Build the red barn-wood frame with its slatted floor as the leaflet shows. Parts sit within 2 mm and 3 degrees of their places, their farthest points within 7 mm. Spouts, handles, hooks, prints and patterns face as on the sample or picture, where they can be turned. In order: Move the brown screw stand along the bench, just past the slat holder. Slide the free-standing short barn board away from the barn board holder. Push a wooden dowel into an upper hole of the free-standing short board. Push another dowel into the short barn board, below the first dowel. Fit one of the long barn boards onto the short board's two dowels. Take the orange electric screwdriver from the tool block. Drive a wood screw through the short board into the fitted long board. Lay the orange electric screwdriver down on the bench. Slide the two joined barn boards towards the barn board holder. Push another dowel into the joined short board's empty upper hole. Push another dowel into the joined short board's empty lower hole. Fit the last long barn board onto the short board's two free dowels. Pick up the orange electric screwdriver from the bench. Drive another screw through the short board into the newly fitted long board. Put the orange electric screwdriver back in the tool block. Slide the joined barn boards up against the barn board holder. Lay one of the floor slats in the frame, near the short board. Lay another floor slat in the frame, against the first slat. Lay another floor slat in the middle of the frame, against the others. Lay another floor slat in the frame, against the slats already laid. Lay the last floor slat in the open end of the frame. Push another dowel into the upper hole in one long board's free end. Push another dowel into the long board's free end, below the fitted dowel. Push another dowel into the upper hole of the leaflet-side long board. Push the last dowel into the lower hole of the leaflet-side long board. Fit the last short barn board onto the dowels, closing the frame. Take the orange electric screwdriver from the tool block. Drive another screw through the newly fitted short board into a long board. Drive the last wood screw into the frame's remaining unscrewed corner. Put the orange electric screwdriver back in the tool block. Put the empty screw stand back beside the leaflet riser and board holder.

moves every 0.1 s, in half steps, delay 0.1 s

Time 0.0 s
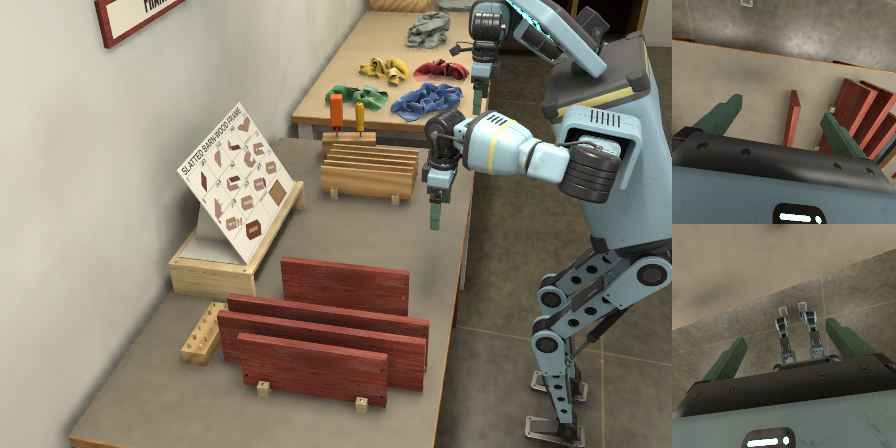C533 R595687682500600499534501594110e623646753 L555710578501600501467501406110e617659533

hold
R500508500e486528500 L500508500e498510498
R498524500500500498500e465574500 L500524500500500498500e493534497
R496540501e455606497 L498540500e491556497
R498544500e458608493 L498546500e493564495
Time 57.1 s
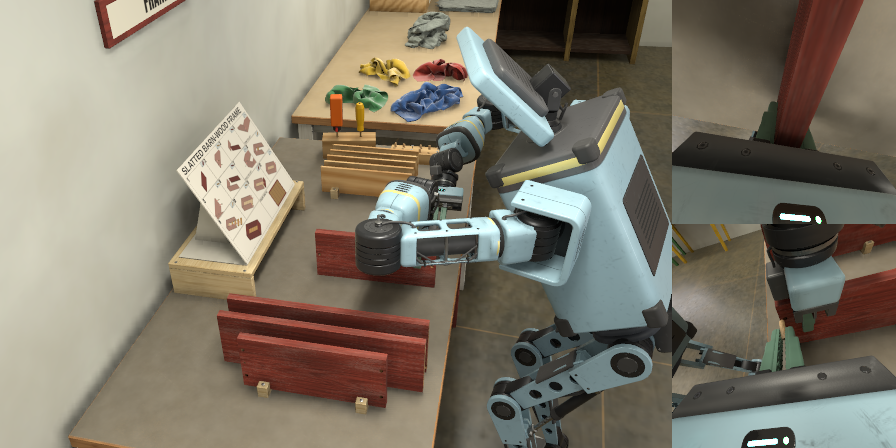C533 R558747614480550416403500523006e614709723 L547764603500600499523501597019e517698532

R493522485
R494522487
R496518490
R499510494
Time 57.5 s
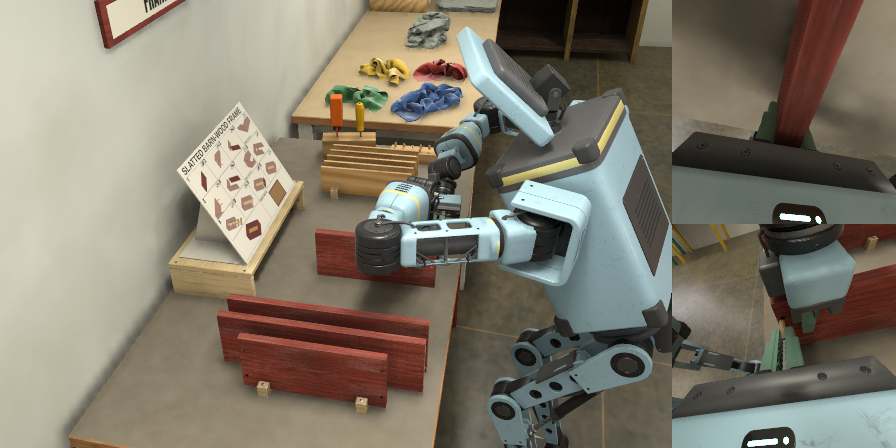C533 R557752611480550416403500523006e611712720 L547764603500600499523501597019e517698532

R499504496
R497502496
R497500496
R499498494
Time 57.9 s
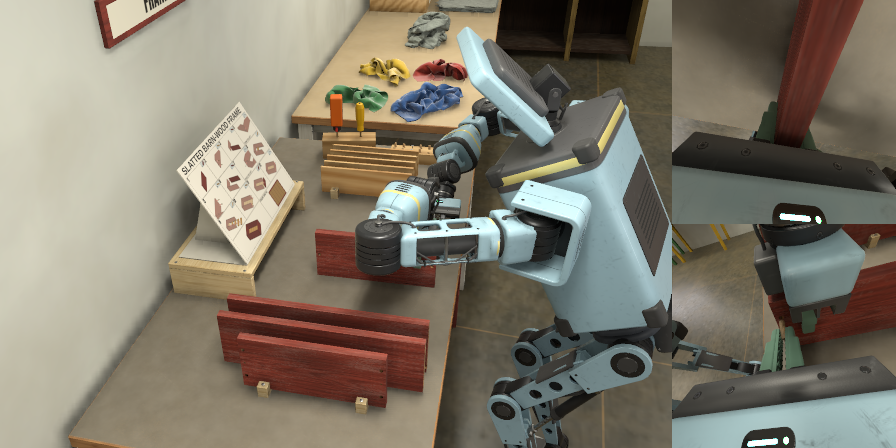C533 R556753610480550416403500523006e610713719 L547764603500600499523501597019e517698532

R498500490
R498500490
R499500492
R499500494
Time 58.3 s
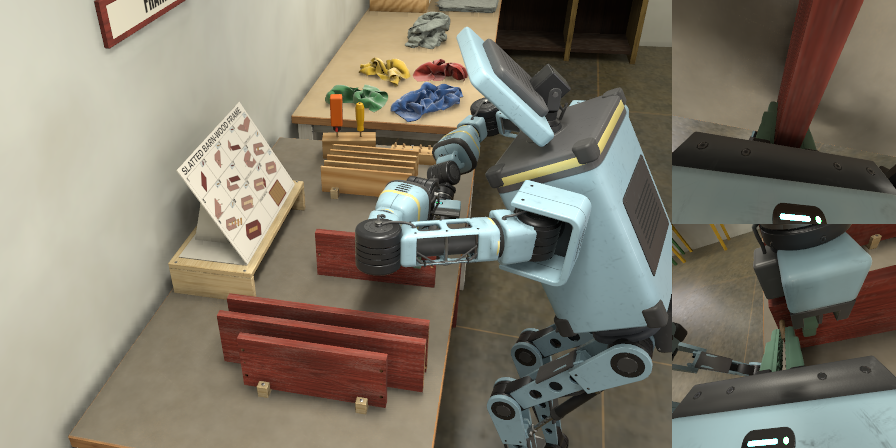C533 R556753608480550416403500523006e609712718 L547764603500600499523501597019e517698532

R499500494
hold
hold
hold
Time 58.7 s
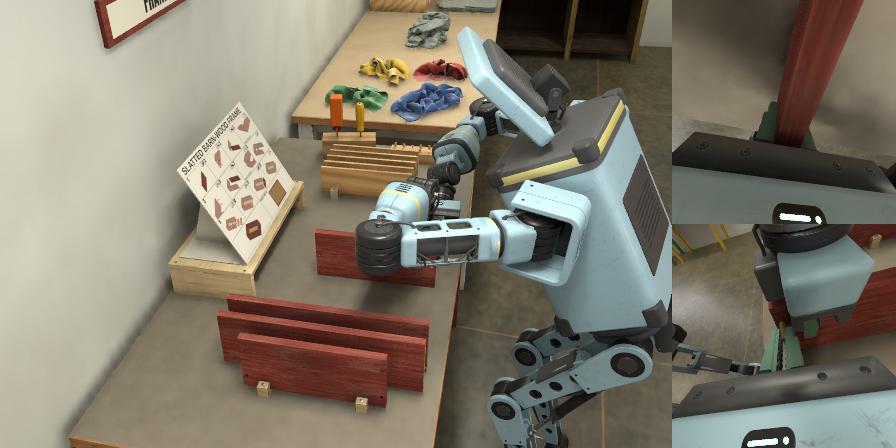C533 R556753608480550416403500524006e608712718 L547764603500600500523500597019e517698532

R499500494e495496497
R498500490e493496495
R496500488e491498493
Re493500493
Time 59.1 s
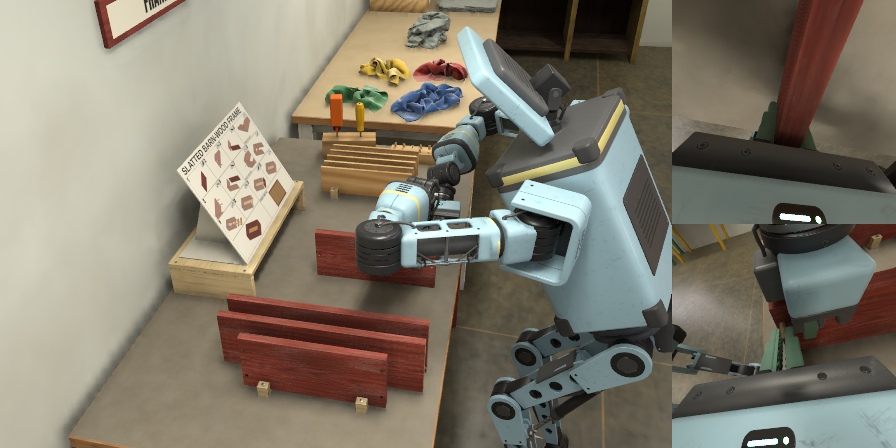C533 R556753607480551416403500523006e608711717 L547764603500600500523500597019e517698532

hold
R500500498498500500510
R500500498498500500509
L500500502
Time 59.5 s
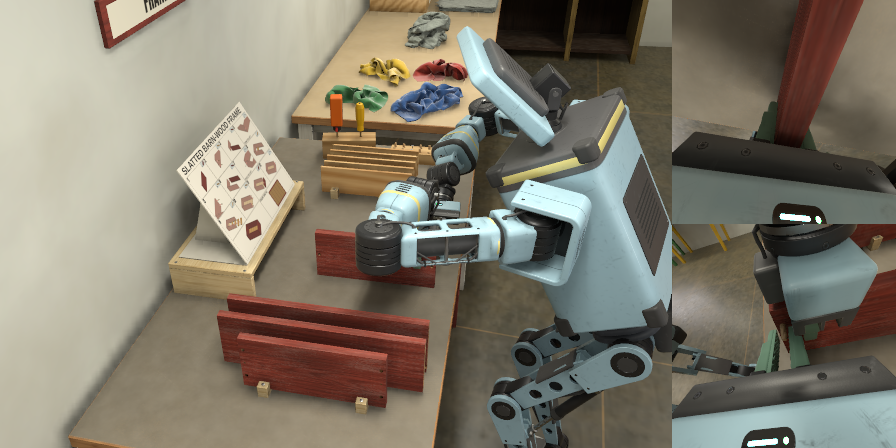C533 R556753606480550416403500523016e607711717 L547764603500600499523501597019e517698532

hold
hold
R501500504
R501498506
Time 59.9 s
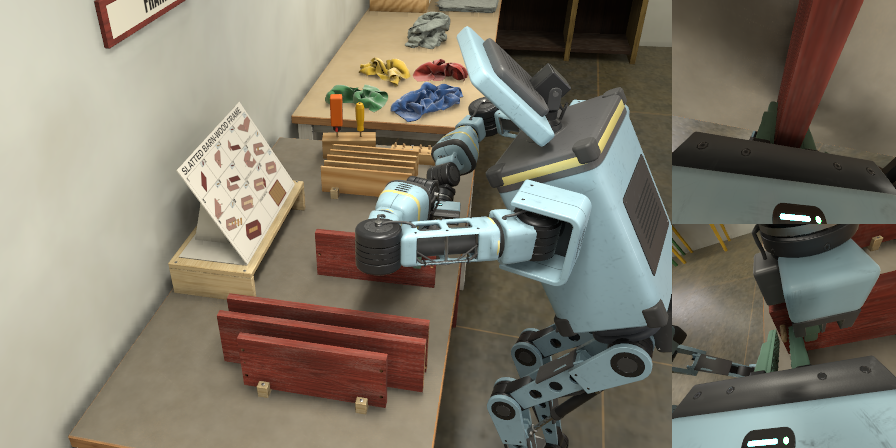C533 R556753606480550416403500523015e607712717 L547764603500600499523501597019e517698532

R502496510
R503496516
R505496517
R505496515
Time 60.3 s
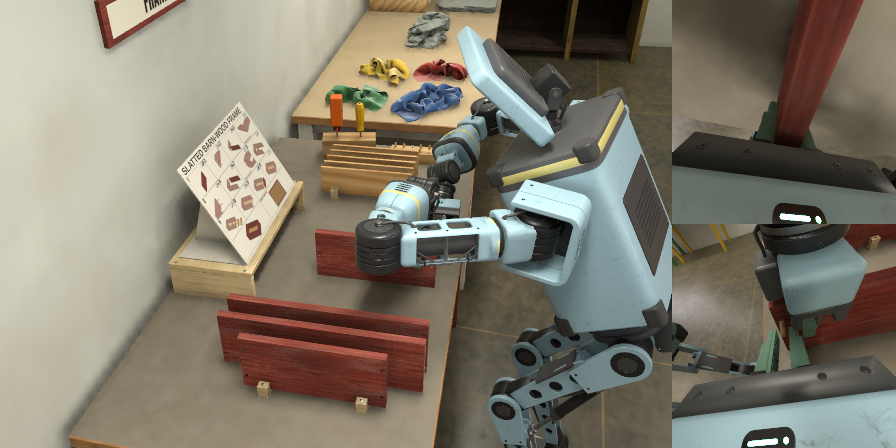C533 R556752609480550416403500523015e609712718 L547764603500600499523501597019e517698532

R504498512
R501500508
hold
hold
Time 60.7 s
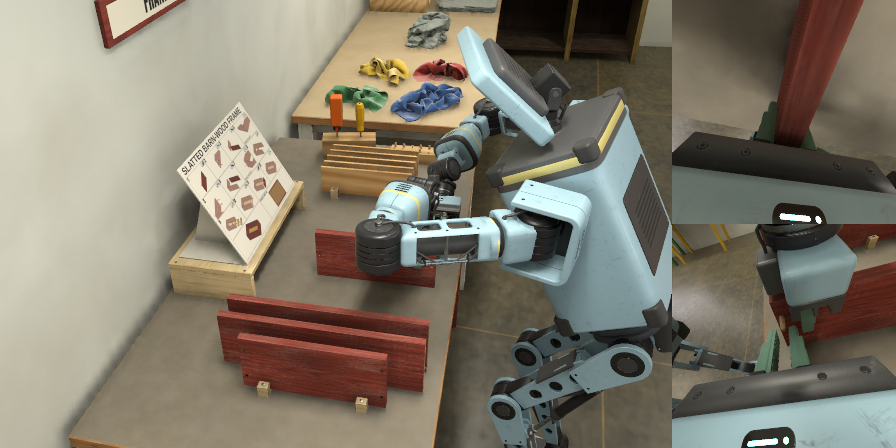C533 R557752611480550416403500523015e612713720 L547764603500600499523501597019e517698532

R500500500500500500485
hold
hold
hold
hold
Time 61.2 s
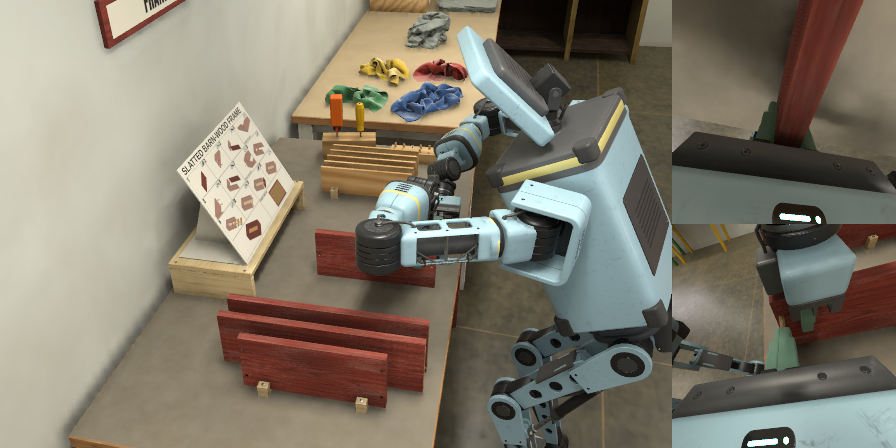C533 R557752611480550416403500523000e612713720 L547764603500600499523501597019e517698532

R500500498
R499500496
R499500492 L500500502
R498500490e489490494
R496500487 L501500506
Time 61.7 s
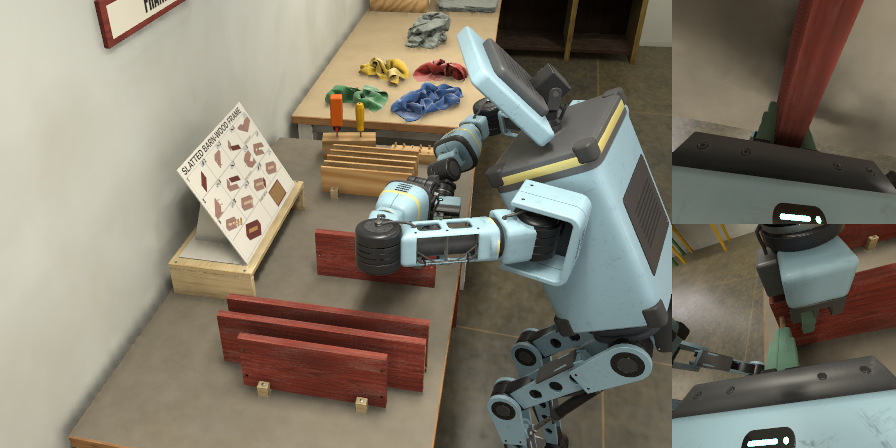C533 R557752610480550416403500523000e611713720 L547764603500600499523501597019e517698533

R495500485 L501500508
R495498481 L502500512
R494498477 L503500518
R494500475 L505500519
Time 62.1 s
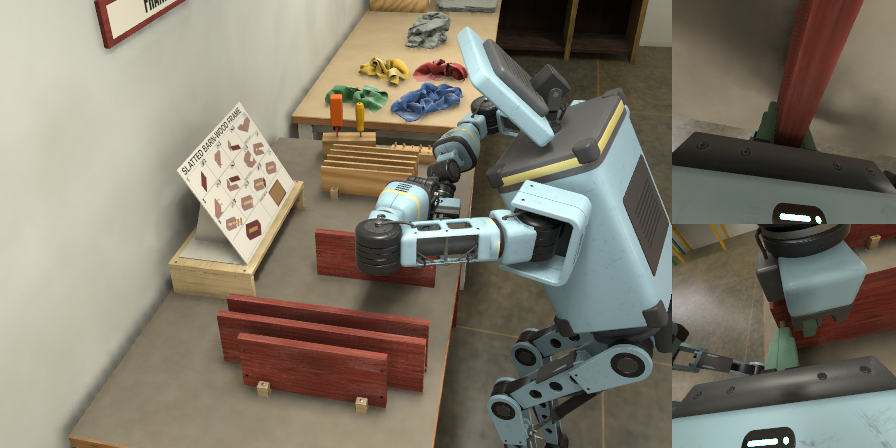C533 R556752609480551416403500523000e609711718 L547764603500600499523501597019e516698533

R494500475 L506500521
R494500473 L506500521
R493500471
L506500523
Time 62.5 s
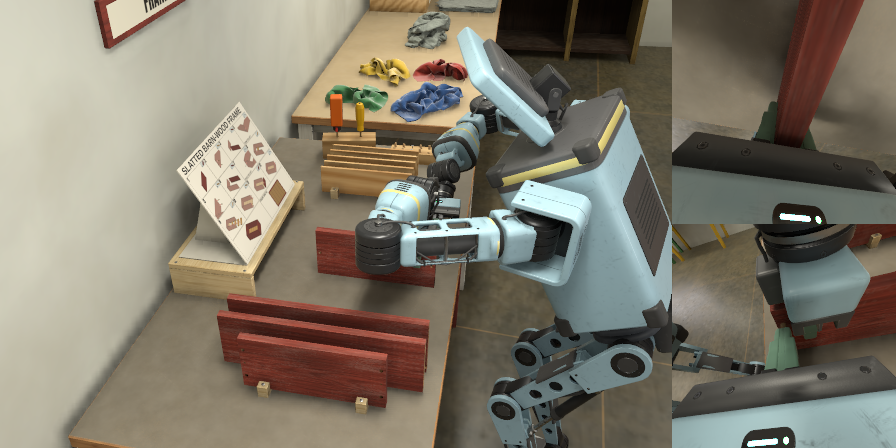C533 R556752608480552417403501523000e608710718 L547764603500600499526501597019e516699533

hold
hold
hold
R494500477 L505500519
R495500481 L505500515
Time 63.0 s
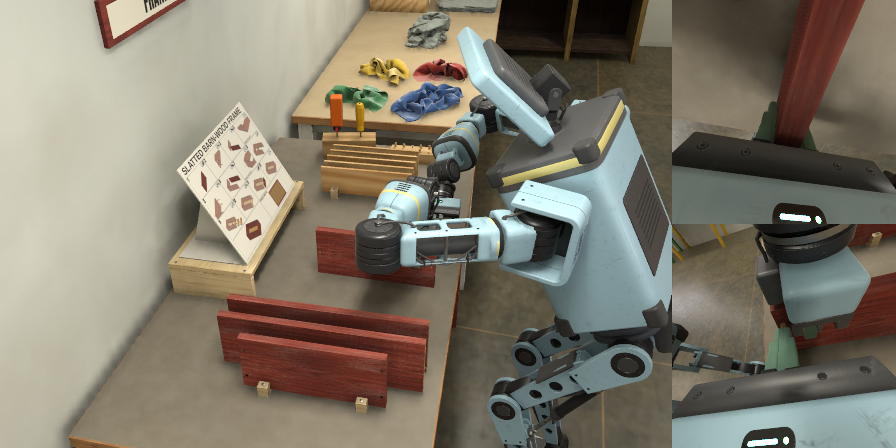C533 R556752608480552417403501523000e608709718 L547764603500600499526501597019e516699533

R499500494 L504500510
R501500508 L503500504
R504502528498500500500e523508517 L502500498
R508502547504500499520 L499500492
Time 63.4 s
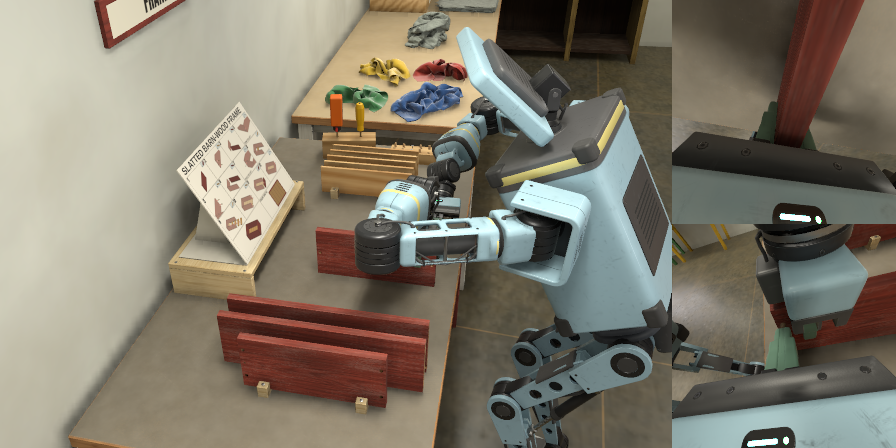C533 R556752610480551416403500523000e609711719 L547764604500600500524500597019e516699533

R509502569512500498500
R510504586520500497500
R510504600525500494500e546462531
R507504608531500493500e545454529
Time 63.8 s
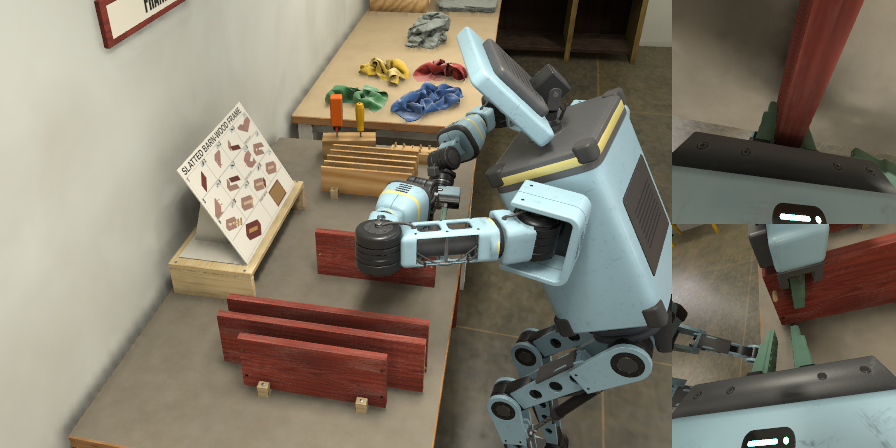C533 R559752626481560422403500523020e618709725 L547764603500600500524500597019e517699532

R508506610531500493500e542458524
R508506612531500493500e542464520
R510506612533500493500e539468516
R508504612533500493500e534464513
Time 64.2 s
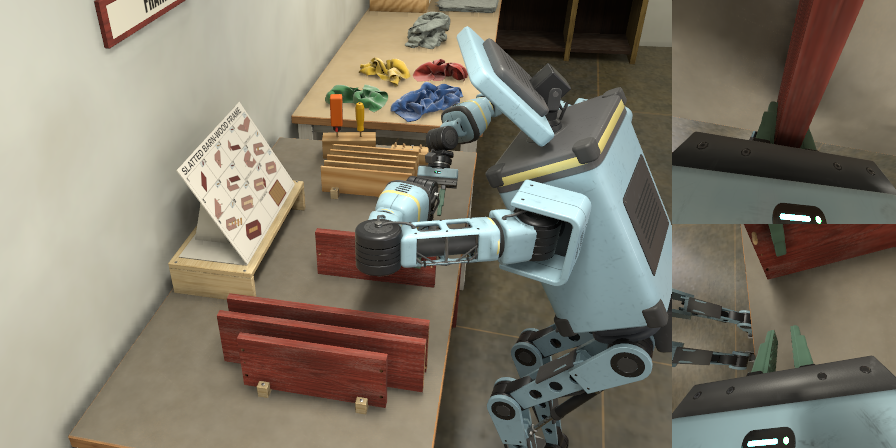C533 R561753647484575436403500523020e628700731 L547764603500600500524500597019e517699532

R508504610531500491500e528468510
R508504612531498491500e526476508
R510504612533500493500e528478508
R508502614533500493500e521476505
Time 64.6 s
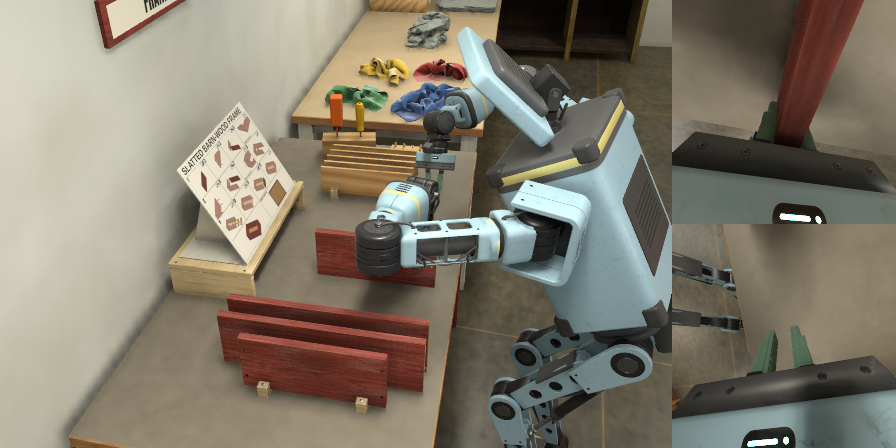C533 R563754675490590458403500523020e636694733 L547764603500600500524500597019e517699532

R508500614533500493500e519478503
R508502612531500493500e519482503
R508502614531500493500e514484502
R508502614533500493500
